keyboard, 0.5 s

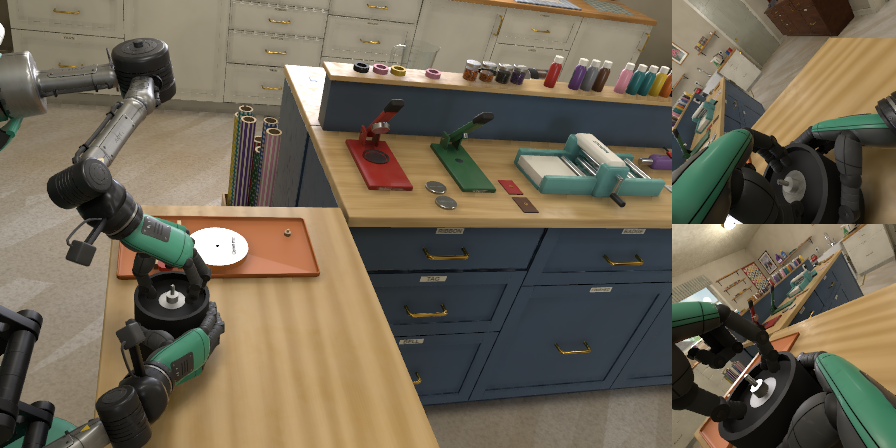R -138 693 690, -42 26 87, 90 -1 44, 96, tips 15 -13 122, 21 111 121, 4 108 125, -13 108 121, -28 102 103. L -141 642 692, 6 99 13, -99 7 -10, 42, tips 15 -19 125, 24 -75 126, 6 -76 125, -10 -41 64, -21 -39 58. Camera 1622, 10 56 82, 98 -17 0

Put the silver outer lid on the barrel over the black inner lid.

R> x3 L> r46 ring 0 1 1 little 0 0 1
